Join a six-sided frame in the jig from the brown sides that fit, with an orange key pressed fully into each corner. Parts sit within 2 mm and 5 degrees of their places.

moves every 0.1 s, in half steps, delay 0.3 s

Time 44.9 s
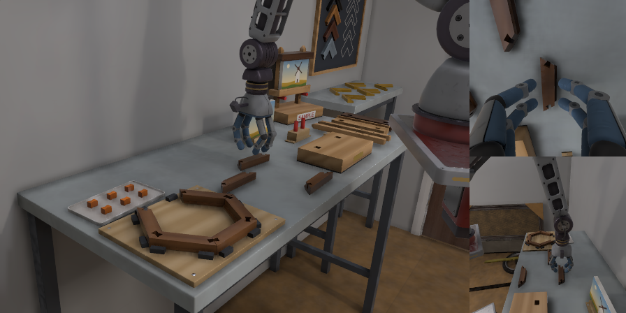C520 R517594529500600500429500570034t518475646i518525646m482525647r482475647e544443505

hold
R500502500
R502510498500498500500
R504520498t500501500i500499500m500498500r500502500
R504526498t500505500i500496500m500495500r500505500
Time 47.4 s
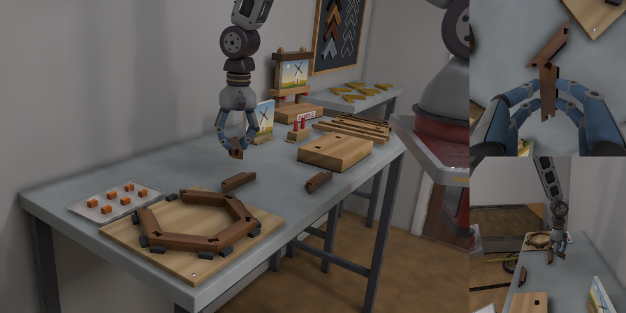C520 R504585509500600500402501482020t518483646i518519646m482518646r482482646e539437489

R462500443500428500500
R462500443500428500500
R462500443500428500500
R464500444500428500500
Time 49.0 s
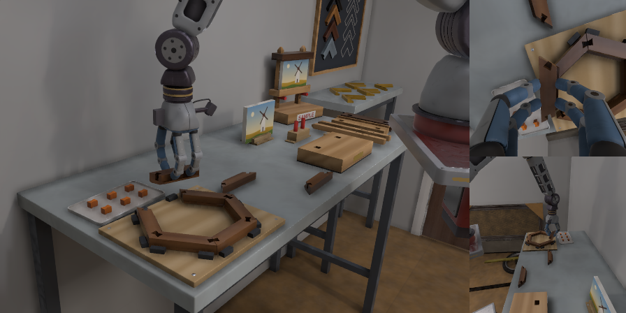C520 R472586462500600501563501423020t518483646i518519646m482518646r482482646e523443457

R493522490
hold
R500500500
hold
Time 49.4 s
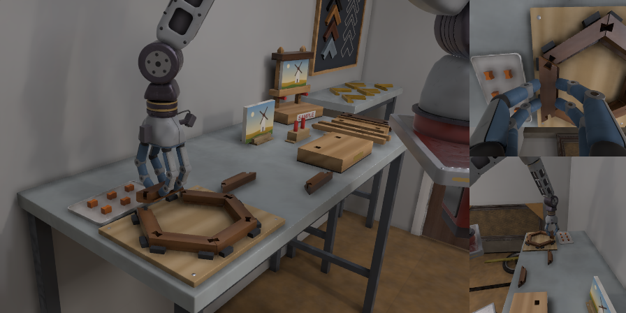C520 R466591453499600501579501439020t518483646i518519646m482518646r482482646e519449451

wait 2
R500512502498500498500
R500524502
R500528500
R502524498
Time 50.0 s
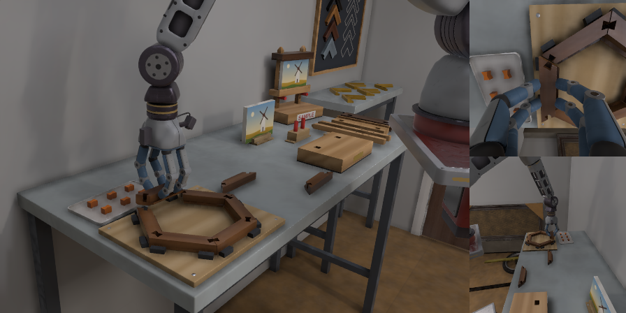C520 R466592453499600501579501439020t518483646i518519646m482518646r482482646e518450450

R502520498
R500516500
R500508500
Ri500481492r500518493
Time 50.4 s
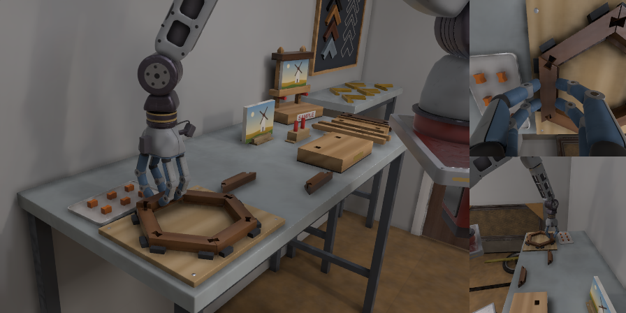C520 R466597453500600500579500439020t518483646i518519646m482518646r482482646e516454451

hold
hold
Rt500506498i500490497m500490497r500510497
Rt500501500i500500501m500499500r500501500
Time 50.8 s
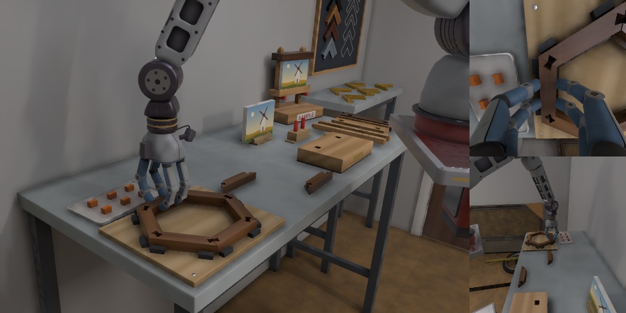C520 R466599453500600500579500439020t518483646i518519646m482518646r482482646e516455451

Rt500499500i500501500m500501500r500499500
R500500500
Rt500499499i500500499m500500499r500499499
Rt500499500i500501500m500501500r500499500
Rt500497500i500503500m500503500r500497500
hold
R500498500t500501500i500499500m500498500r500501500
R498486500t500504500i500496500m500495500r500504500
R494472500
R480468501t500500501i500499500m500498499r500501500
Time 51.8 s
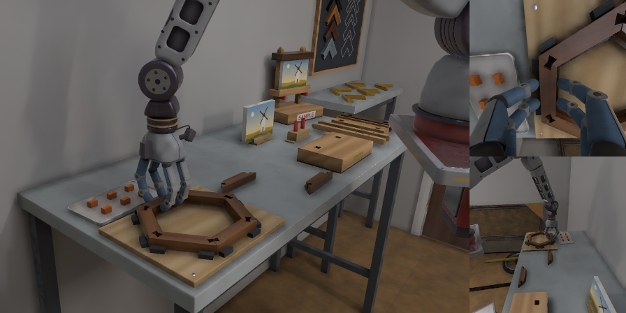C520 R466599453500600500579500439029t518478646i518523646m482523647r482478646e516455451

R462472500498498500500t500505499i500492498m500491497r500508498
R440478500496498502500t500511496i500484494m500484494r500516494
R422484499496498504500t500500501i500499501m500501501r500500501
R404492500496498504500t500495502
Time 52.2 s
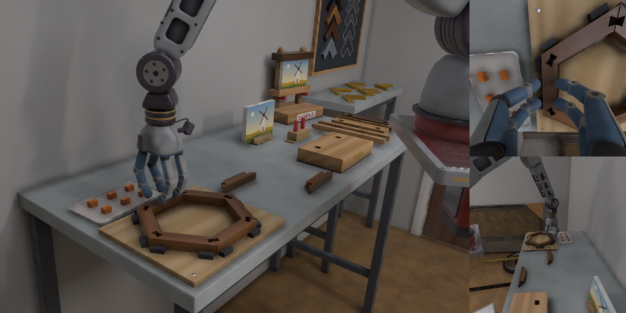C520 R464594453500600500579500439023t518481646i518520646m482518647r482481646e517453451

R394500499496498504500t500494502r500491503
R396506499496498504500
R406510498496498506500
R426518499496498506500i500501500
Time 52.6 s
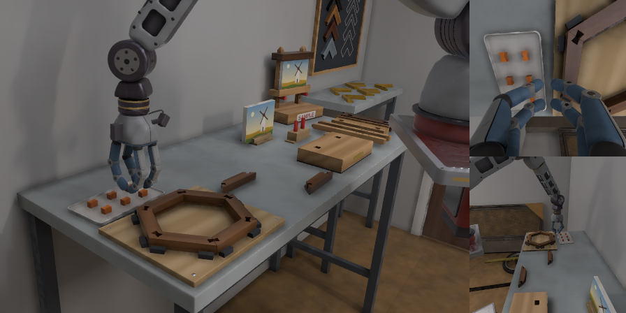C520 R449591453498600497580500440014t518484646i518515646m482514646r482486646e514458451

R444524500
R468528500498500502500
R484528499
R494518500
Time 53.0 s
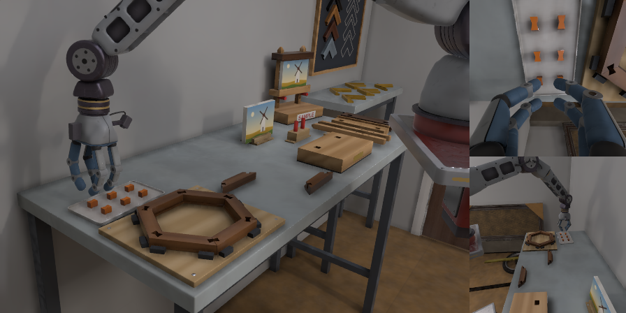C520 R430593453496600494581500441019t518482647i518518647m482517647r482482646e508474452

hold
hold
hold
R502508498
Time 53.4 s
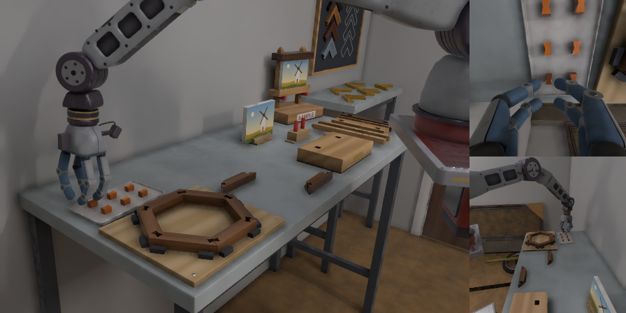C520 R425598453495600493581500441020t518482647i518518647m482517647r482482646e506482453

R504516498500498500500t500502500i500498500m500498500r500501500
R504522498t500505500i500494500m500495500r500505500
R502518498t500505500
R502512498t500505500i500494500m500495500r500505500
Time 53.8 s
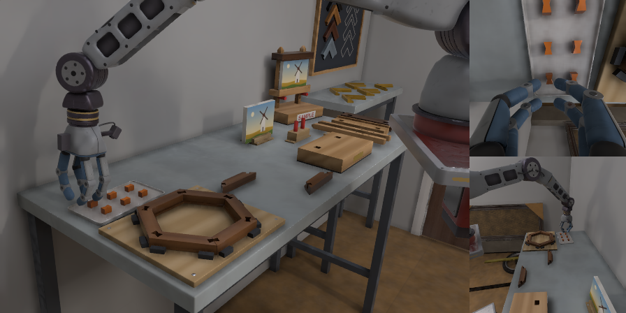C520 R425598453495600493581500441020t518482647i518518647m482517647r482482646e506482453

R500504500t500505500i500494500m500495500r500505500
Rt500505500i500494500m500495500r500505500
Rt500501500i500499499m500495500r500505500
R500496500m500495500r500505500
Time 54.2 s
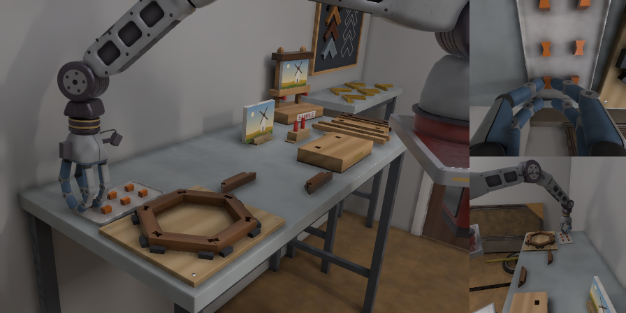C520 R426602453495600493582500442009t518488647i518512647m482513647r482486647e505484452

R502482500t500500499m500496500r500505500
R504462498500502500500t500505498i500493498m500497498r500503498
R512448493500504500500t500508497i500488496m500492496r500508496
R525444484500508500500t500511496i500484494m500487493r500512493
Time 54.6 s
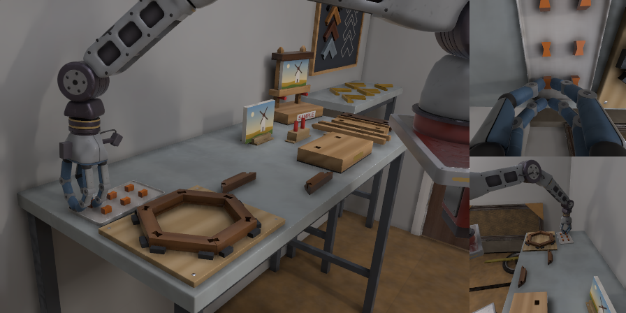C520 R425602453495600493582500442006t518489647i518511647m482507647r482492647e505484452

R546450473500514500500m500488494
R565462462500518500500
R583476449500522498500
R596486440500526498500
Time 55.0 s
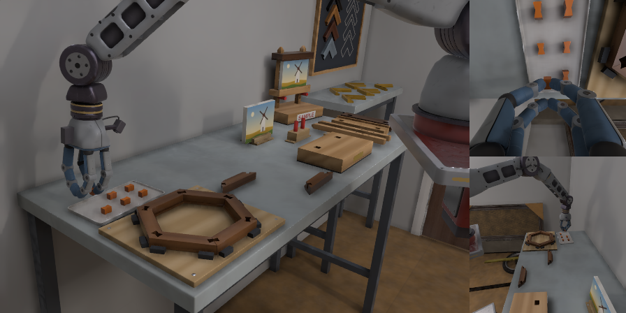C520 R428592451495600493580500440003t518491647i518510647m482505646r482494646e508474451

R606494437500528500500
R610498437500528500500
R610500435500528498500
R608500435500528498500
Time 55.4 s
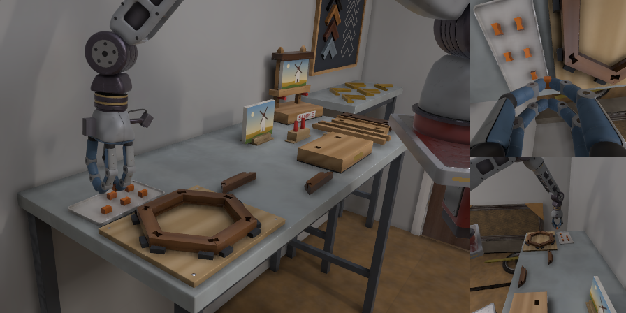C520 R444587441494600494569500428003t518491647i518510647m482505646r482494645e515457445

R608502435500528500500
R608504437498528500500
R596510444498524498500
R577516455500516498500
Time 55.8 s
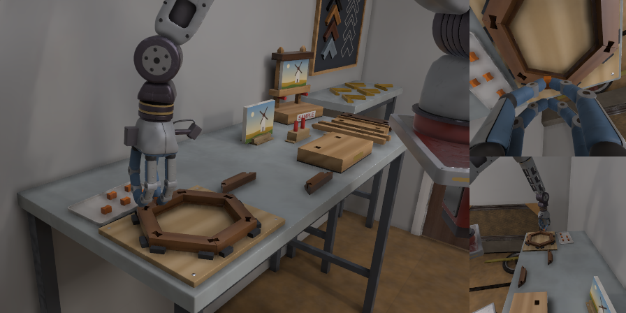C520 R469586426492600496551501414003t518491647i518510647m482505646r482494645e525442433

R548522469500508498500
R527520484
R508518495
R502514498
